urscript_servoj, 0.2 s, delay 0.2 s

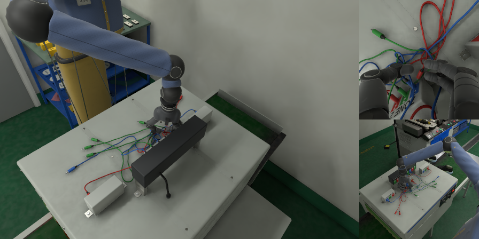R joints 104 25 -121 86 -68 19 108, 841 -155 32, -9 0 -100, 73 68 -6, 22, tips 0 -23 159, 15 19 160, -15 23 160. Torso joints 933. Base. Camera 1302 -660 887, -41 54 -74, 73 68 9
servoj([1.8174, 0.4302, -2.1074, 1.5058, -1.1942, 0.3237, 1.8765])
rq_move(219)
set_thumb([0.000, -0.023, 0.159])
set_index([0.015, 0.019, 0.160])
set_middle([-0.015, 0.023, 0.160])
set_torso([0.933])
set_base([0.000, 0.000, 0.0000])

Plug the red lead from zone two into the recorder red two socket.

servoj([1.8121, 0.4307, -2.1050, 1.4984, -1.1935, 0.3232, 1.8881])
rq_move(225)
set_thumb([0.000, -0.020, 0.159])
set_index([0.015, 0.018, 0.160])
set_middle([-0.015, 0.019, 0.161])
set_base([0.000, 0.000, 0.0002])
